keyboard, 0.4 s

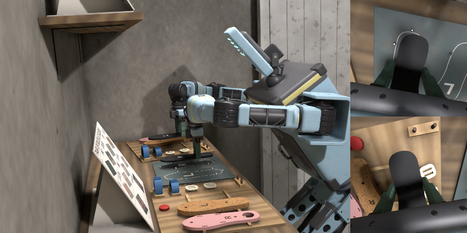R -3 464 1936, 0 100 0, 35 0 -94, 56. L 64 506 1694, 1 100 0, 10 -1 -99, 56. Base. Camera 559, -1 19 98, 100 6 0

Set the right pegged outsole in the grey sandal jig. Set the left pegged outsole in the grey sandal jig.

R> x2 L> f7 w8 x2
